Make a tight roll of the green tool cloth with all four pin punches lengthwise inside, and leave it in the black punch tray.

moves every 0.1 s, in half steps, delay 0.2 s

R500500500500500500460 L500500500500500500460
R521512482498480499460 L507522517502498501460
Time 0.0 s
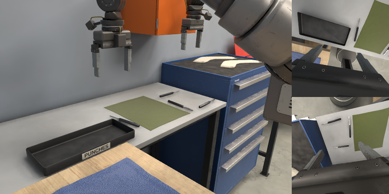C519 R555541531500600500431500427110e617463519 L476550439500600500569500573110e493467380

R555530454497448497460 L519556543503494503460
R571540443498424495460 L529580561504490506460
R566538452498414495460e536490513 L531584568506490506460
R544534465498408493460e515488499 L528586565506490506460e488566557
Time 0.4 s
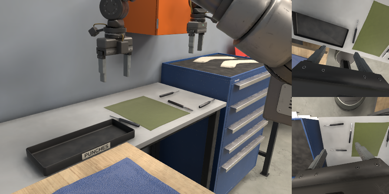C519 R561545524502600499451500413083e621462522 L479558444499600501567500575082e492471383

R525528479498404493465e495490490 L526588563506490506467
R510526491501402492500e486502493 L522592557504490506500
R507526498501402492500e482510498 L520596550504492506500e494582553
R509528499503400492500 L516586538503494503500
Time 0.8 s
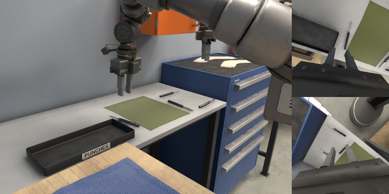C519 R570552518506600501515500401027e625460523 L485575458494600504561500579027e490483396

R509524499505400493500 L509568522
R510522495506402496500e494508504 L503540510
R509522493506402496500 L501520503501500503500
R510524497507402498500 L502506501
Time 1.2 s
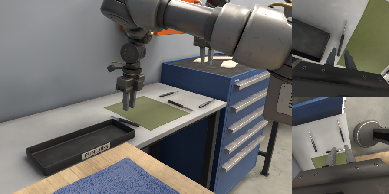C519 R571558518508599509577500436027e622461522 L487592465492600505558500581027e489497405

R509526499507400498500
R510526497506402500500
R510524495508402501500e526522528
R508524496508400503500e535528538
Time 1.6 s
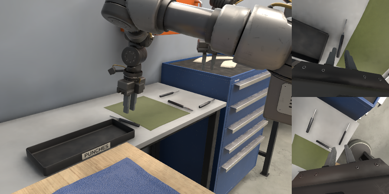C519 R573563517500599517600500502027e623462524 L488593465491599505558501581027e489499406

R509524499505400504500e540528538
R509526499504402506500e546524538
R510526497504400506500e554530540
R508524494504400508500e559542542
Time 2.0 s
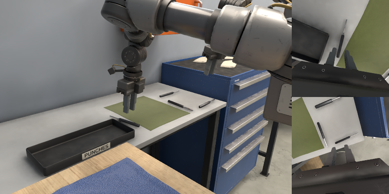C519 R575568517485598516574500567027e629467530 L488593465491599506558500581027e489499406

R508524494502402507500e567564551
R507526498501400509500
R508530501499402508500
R504546506499400508500
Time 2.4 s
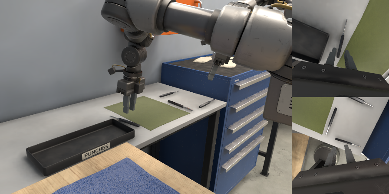C519 R576573516473596503512500599027e641476539 L487593465491599506558500581027e489499406

R498568512497402508500e511562523
R492574516496416505500e491562518
R491564518498438506500e488562515
R496542511499460504500e490544509
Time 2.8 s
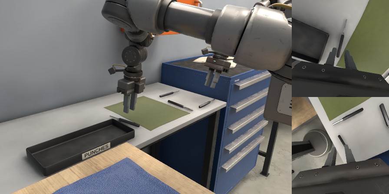C519 R577585518473595482445500584027e649489546 L488593465491599506558501581027e489499406

R501520504499480502500
R500504500
hold
R500500500500500500500
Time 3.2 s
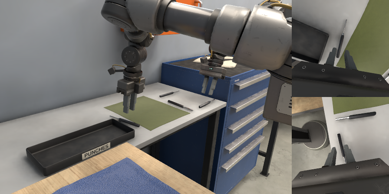C519 R576592520477594474426500567027e647498548 L488593465491599506558501581027e489499406

R500500500
hold
R501506498 L500506500
R497530497 L498530499
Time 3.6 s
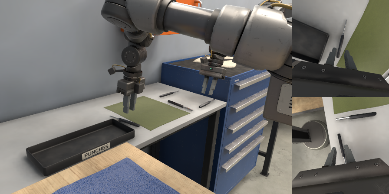C519 R576592520477594474426500567027e647499548 L488593465491599506558501581027e489499406

R495554496 L498554499
R494558498 L500560500501498498500e490558499
R496546501 L500548500
R500534500 L501534498
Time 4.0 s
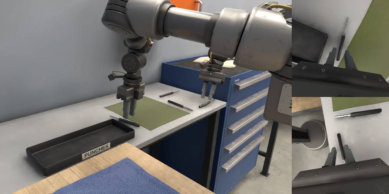C519 R575600519477594474426500567027e645502548 L487601465491599505558501581027e489503407

R503520499 L501518498
R503510499 L502508501
hold
L500506500
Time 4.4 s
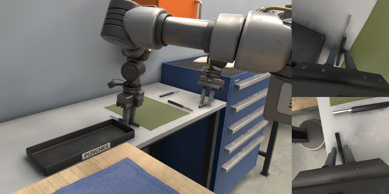C519 R575606519477594474426500567027e643507549 L487606465492599506557500582027e488511406

hold
R500502500501500498474 L500506500500500500473
hold
R500502500500500500500
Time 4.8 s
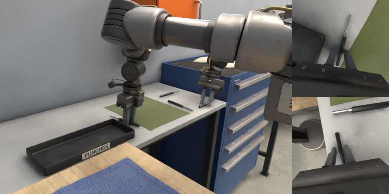C519 R575606519477594474426500567027e643508549 L487606465492599506557499582027e488511406

hold
hold
hold
R498478499 L499478497
R493458495 L499450497499502502500
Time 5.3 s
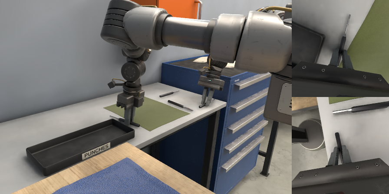C519 R575606519477594475426500567013e643508549 L488606465492599507557499582013e488511406

R469454480 L498440499499512502500
R446468461500502500500 L500452494500526500500
R421484446e416490474 L496472492500546500500e497470484
R405496438500504500500e401496467 L494490492500560500500e497478484
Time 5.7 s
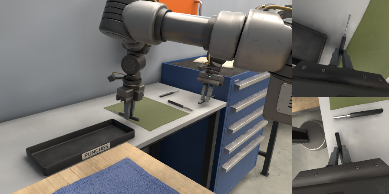C519 R573600518477594475426500567013e642504548 L487599465491599507560500580013e488506405

R398498434500504500500 L494498494500568500500e497484486
R400498435500504500500 L496498492500570500500e496490488
R404496436501504503500 L497498490500570500500
R404498436501504503500 L497498490500570500500
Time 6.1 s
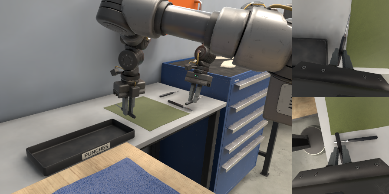C519 R554598506477594475427501569013e622503542 L486596464495599509586500551013e487501401

R404498436500504500500 L496498492500570500500e500486494
R402498435500504500500 L494498492500570500500
R406500437 L496498492500570500500
R418508443501504503500 L497498490500570500500
